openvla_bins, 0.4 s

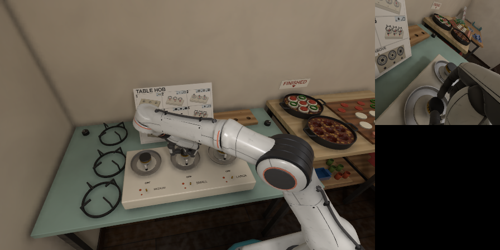R -10 124 827, -1 72 70, 96 -18 20, 19, tips 24 38 155, 24 93 157, 9 64 89, -15 61 80, -32 59 72. Base. Camera 762, 0 -74 -67

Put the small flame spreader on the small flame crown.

128 128 127 128 128 128 34 127 119 132 126 137 132 128 128 128 128 128 128 128 128 128 128 128 128
